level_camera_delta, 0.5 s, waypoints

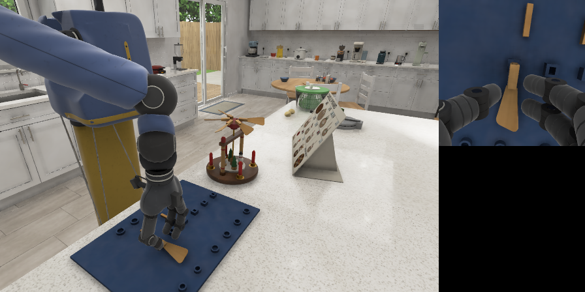R -137 472 481, -4 100 5, 49 -3 87, 24, tips 0 -24 177, 15 22 178, -15 22 178. Base. Camera 530, 0 42 91, 100 0 0

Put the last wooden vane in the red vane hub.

R501507501500500500499t500502500i500498500m500499500 B500500500
